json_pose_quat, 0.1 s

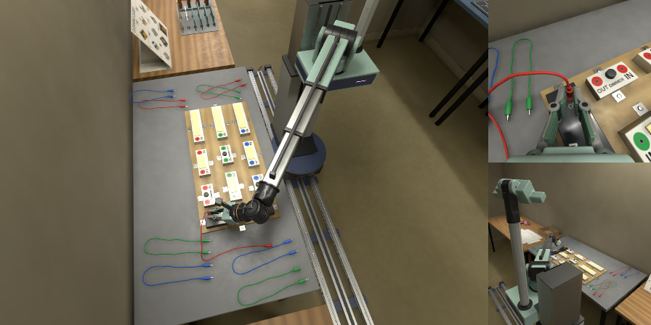R 636 -705 61, -34 -72 -61, -90 43 0, 12. Base. Camera 1033 -663 1096, -50 12 -86, 22 98 0
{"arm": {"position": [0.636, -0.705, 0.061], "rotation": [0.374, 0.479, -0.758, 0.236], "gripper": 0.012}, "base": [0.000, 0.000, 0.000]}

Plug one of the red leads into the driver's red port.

{"arm": {"position": [0.636, -0.707, 0.050], "rotation": [0.367, 0.481, -0.762, 0.230], "gripper": 0.000}}
